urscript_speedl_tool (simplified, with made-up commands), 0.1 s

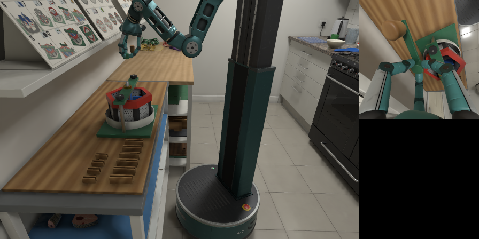R -241 242 1099, -24 97 -3, 52 10 -85, 20, tips 0 -20 151, 12 7 151, -19 11 152. Base. Camera 527, 0 47 88, 100 0 0

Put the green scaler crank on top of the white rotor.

speedl(in_tool([-0.058, 0.191, 0.060, -0.02, 0.03, -0.20]), a=5)
rq_move(246)
set_thumb([0.000, 0.000, 0.000])
set_index([0.000, 0.000, 0.000])
set_middle([0.000, 0.000, 0.000])
set_base([0.000, 0.000, 0.00])
